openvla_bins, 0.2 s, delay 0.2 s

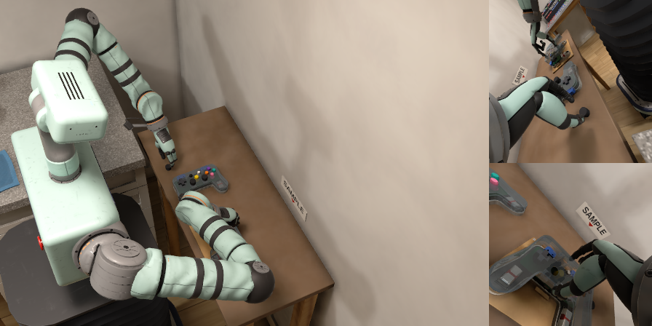R -54 187 1637, -3 63 78, 90 -32 29, 40, tips 13 3 104, 13 74 105, 5 38 53. L -244 -8 1804, -3 63 78, -65 -60 47, 17, tips 13 -19 104, 13 -60 105, 5 -37 62. Base. Camera 1452, 3 -63 -78

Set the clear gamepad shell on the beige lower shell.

128 128 128 128 128 128 78 128 128 128 128 128 128 128 128 128 128 128 128 128 128 128 56 128 128 128 128 128 128 128 128 128 128 128 128
